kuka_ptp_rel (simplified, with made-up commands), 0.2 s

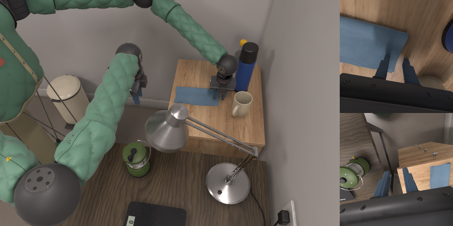R joints 93 26 -100 119 87 -81 93, 600 48 973, 0 -1 -100, 0 100 -1, 30. L joints 78 34 -97 70 87 -75 -51, 926 257 779, -6 -1 -100, 100 4 -6, 30. Torso joints 700. Camera 863 -567 1736, -13 58 -80, 99 16 -5

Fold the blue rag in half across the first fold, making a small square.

L: PTP_REL {A1 -0.36, A2 -0.14, A3 0.03, A4 -0.26, A5 -0.19, A6 0.26, A7 -0.09}
